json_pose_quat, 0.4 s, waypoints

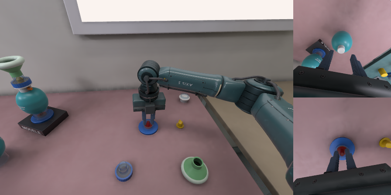R 470 -145 37, -1 1 -100, -19 -98 -1, 19. L 464 363 185, 23 4 -97, -13 99 1, 50. Base. Camera 112 -26 431, 77 -24 -59, -30 -95 0
{"right": {"position": [0.470, -0.145, 0.037], "rotation": [0.004, -0.995, 0.098, 0.003], "gripper": 0.019}, "left": {"position": [0.464, 0.363, 0.185], "rotation": [0.115, -0.066, 0.991, 0.010], "gripper": 0.050}, "base": [0.000, 0.000, 0.000]}

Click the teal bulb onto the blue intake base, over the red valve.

{"right": {"position": [0.492, -0.195, 0.079], "rotation": [0.003, -0.995, 0.098, 0.005], "gripper": 0.061}, "left": {"position": [0.475, 0.362, 0.143], "rotation": [0.110, -0.065, 0.992, 0.011]}}
